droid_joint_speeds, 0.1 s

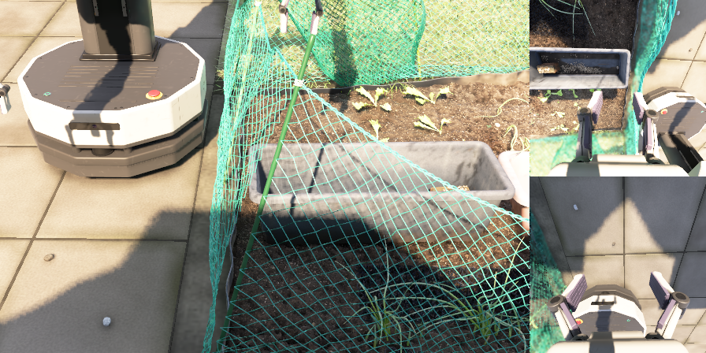R joints 121 -17 73 12 -47 7, 642 -105 467, 0 0 -100, 0 -100 0, 96. L joints 152 46 86 -40 -65 -3, 510 541 602, 0 -8 -100, 3 -100 8, 50. Torso joints 207. Camera 1712 480 1081, -81 -1 -58, -1 100 1

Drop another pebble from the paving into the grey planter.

[0.00, 0.00, 0.00, 0.00, 0.00, 0.00, 0.00, 0.02, -0.50, 0.27, 0.40, 0.39, 0.20, 0.48, 0.000]
